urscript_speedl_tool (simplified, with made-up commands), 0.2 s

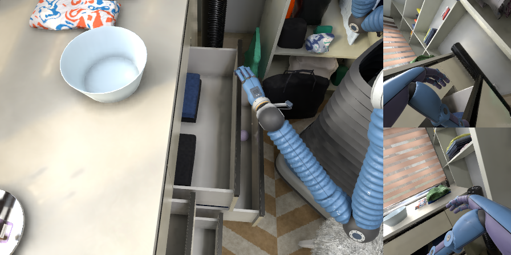R 426 639 1011, -70 36 -62, -68 -9 72, 116, tips 15 -27 139, 23 111 142, 6 111 142, -11 111 137. L 202 1036 747, -16 72 68, 37 68 -63, 96, tips 15 14 142, 23 -97 142, 6 -97 142, -10 -98 137. Camera 1743, -2 88 47, 100 2 0

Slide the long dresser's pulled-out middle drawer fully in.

right: speedl(in_tool([0.000, -0.001, -0.002, 0.00, 0.00, 0.00]), a=5)
right: rq_move(0)
right: set_thumb([0.000, 0.000, 0.000])
right: set_index([0.000, 0.000, 0.000])
right: set_middle([0.000, 0.000, 0.000])
right: set_ring([0.000, 0.000, 0.000])
left: speedl(in_tool([0.102, 0.154, 0.157, -0.17, -0.50, 0.48]), a=5)
left: rq_move(44)
left: set_thumb([0.000, 0.000, 0.000])
left: set_index([0.000, 0.000, 0.000])
left: set_middle([0.000, 0.000, 0.000])
left: set_ring([0.000, 0.000, 0.000])
